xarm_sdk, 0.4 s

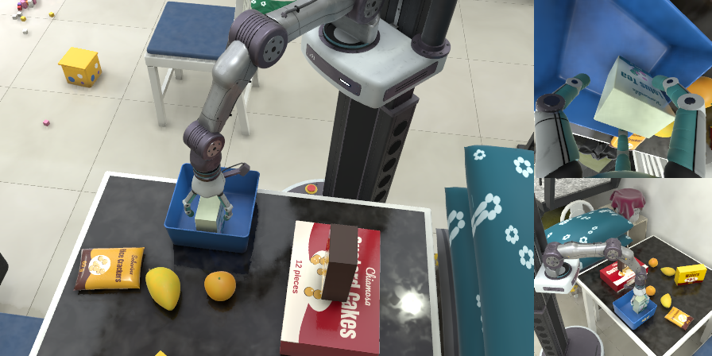R 504 52 102, 0 0 -100, 70 71 0, 84, tips 0 -51 123, 40 23 123, -42 24 123. Camera 871 719 1141, -39 -49 -78, -79 61 2
arm.set_servo_cartesian([503.9, 51.8, 101.9, -180.0, 0.1, 135.5])
arm.set_gripper_position(601)
arm.move_thumb(0.0, -51.2, 123.3)
arm.move_index(40.4, 23.3, 123.1)
arm.move_middle(-42.2, 24.3, 123.4)

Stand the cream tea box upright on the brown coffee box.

arm.set_servo_cartesian([504.4, 51.9, 98.3, -180.2, 0.1, 135.5])
arm.set_gripper_position(384)
arm.move_thumb(0.0, -39.5, 123.3)
arm.move_index(24.6, 14.0, 123.2)
arm.move_middle(-26.1, 14.8, 123.3)
